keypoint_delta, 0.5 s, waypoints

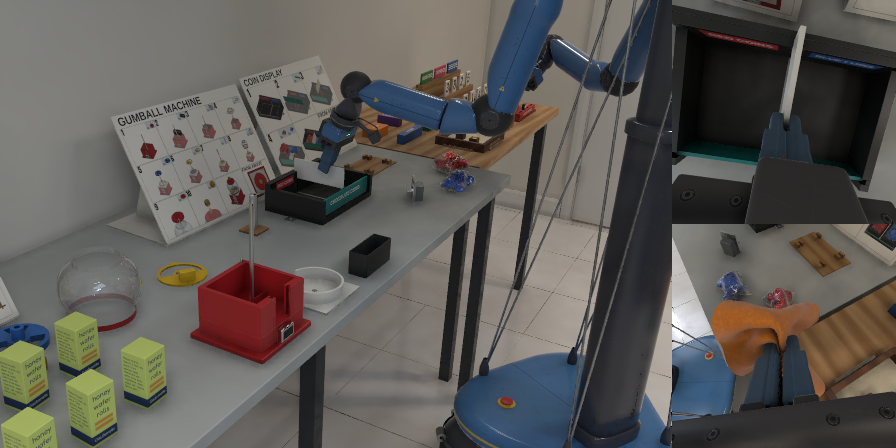R 513 536 2257, -68 61 -42, -59 -10 80, 7. L -2 628 1842, -29 94 17, 50 0 87, 4. Base. Camera 1508, 1 39 92, 100 -4 0

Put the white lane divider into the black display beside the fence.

R499500501499499502504500495 L501502503497500494502500502 B500499500
